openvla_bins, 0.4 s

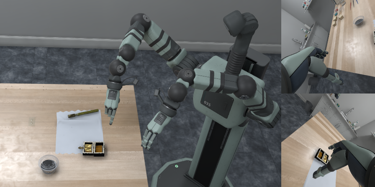R -116 90 1827, -11 73 67, -15 66 -74, 59, tips 13 -10 103, 13 85 105, 5 37 62, -9 34 56. L 43 166 1629, -12 73 67, 62 -48 62, 81, tips 13 10 103, 18 -89 104, 3 -89 105, -11 -90 102. Camera 1460, 12 -73 -67

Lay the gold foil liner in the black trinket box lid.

done
